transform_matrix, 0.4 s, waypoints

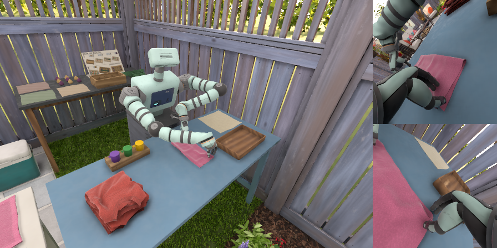R 615 28 24, 0 0 -100, -19 98 0, 28, tips 13 19 104, 18 59 105, 3 59 105. L 378 10 23, -1 0 -100, -94 35 1, 25, tips 13 -20 105, 18 -59 105, 3 -58 105. Base. Camera 1148 -670 775, -63 57 -53, 65 76 4
right matrix: -0.983 -0.186 0.004 0.615 -0.186 0.983 0.005 0.028 -0.004 0.004 -1.000 0.024; gripper: 0.028; thumb: 0.013 0.019 0.104; index: 0.018 0.059 0.105; middle: 0.003 0.059 0.105
left matrix: -0.351 -0.936 -0.007 0.378 -0.936 0.351 0.001 0.010 0.002 0.006 -1.000 0.023; gripper: 0.025; thumb: 0.013 -0.020 0.105; index: 0.018 -0.059 0.105; middle: 0.003 -0.058 0.105
base: 0.000 0.000 0.000

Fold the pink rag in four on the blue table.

right matrix: -0.983 -0.185 0.004 0.615 -0.185 0.983 0.005 0.029 -0.004 0.004 -1.000 0.027; gripper: 0.027; thumb: 0.013 0.020 0.104
left matrix: -0.351 -0.936 -0.006 0.377 -0.936 0.351 0.001 0.010 0.001 0.006 -1.000 0.026; gripper: 0.026; index: 0.018 -0.058 0.106; middle: 0.003 -0.059 0.105
